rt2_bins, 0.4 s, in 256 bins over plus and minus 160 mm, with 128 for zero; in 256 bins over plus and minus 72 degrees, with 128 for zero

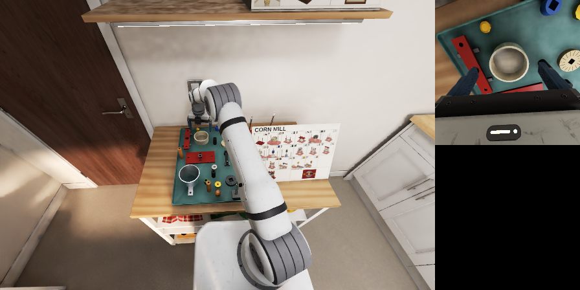R 712 223 955, 0 0 -100, -18 -98 0, 110. Base. Head -2 50. Camera 2 148 1637, 65 -2 -76, -4 -100 0

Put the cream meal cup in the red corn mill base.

0 128 131 121 128 128 128 0 128 128 128 128 128
